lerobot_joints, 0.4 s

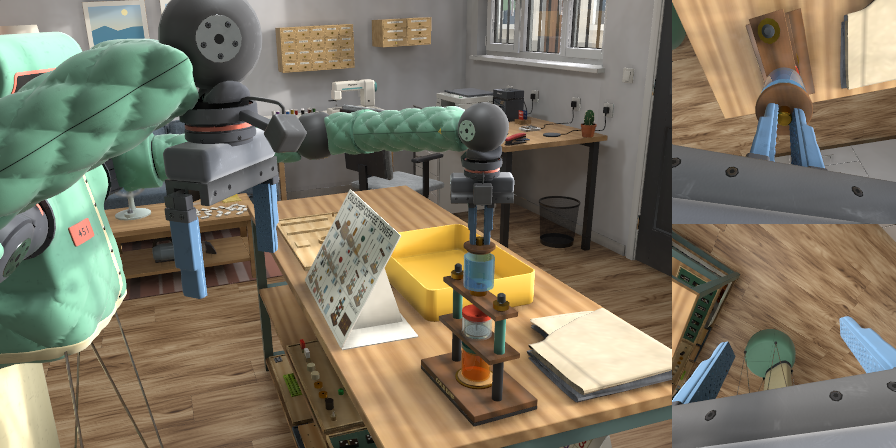R joints 147 81 -118 101 -76 116 -133, 587 -654 520, 0 0 -100, -43 -90 0, 110. L joints 96 8 -84 61 -89 98 -44, 941 -106 331, 0 0 -100, 99 -13 0, 14. Torso joints 646. Base. Camera 707 -1216 742, -3 95 -32, 100 2 -5
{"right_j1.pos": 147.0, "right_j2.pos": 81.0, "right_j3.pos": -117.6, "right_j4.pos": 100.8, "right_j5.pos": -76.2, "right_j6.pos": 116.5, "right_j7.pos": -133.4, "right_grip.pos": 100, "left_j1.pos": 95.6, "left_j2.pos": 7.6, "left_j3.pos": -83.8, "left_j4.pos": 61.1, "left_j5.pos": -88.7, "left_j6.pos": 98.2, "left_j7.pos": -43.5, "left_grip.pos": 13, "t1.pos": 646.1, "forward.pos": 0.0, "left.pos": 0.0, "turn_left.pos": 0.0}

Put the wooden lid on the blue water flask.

{"right_j1.pos": 147.0, "right_j2.pos": 81.0, "right_j3.pos": -117.6, "right_j4.pos": 100.8, "right_j5.pos": -76.2, "right_j6.pos": 116.5, "right_j7.pos": -133.5, "right_grip.pos": 100, "left_j1.pos": 95.2, "left_j2.pos": 7.7, "left_j3.pos": -84.0, "left_j4.pos": 61.4, "left_j5.pos": -88.9, "left_j6.pos": 97.8, "left_j7.pos": -43.4, "left_grip.pos": 0, "t1.pos": 646.1, "forward.pos": 0.0, "left.pos": 0.0, "turn_left.pos": 0.0}
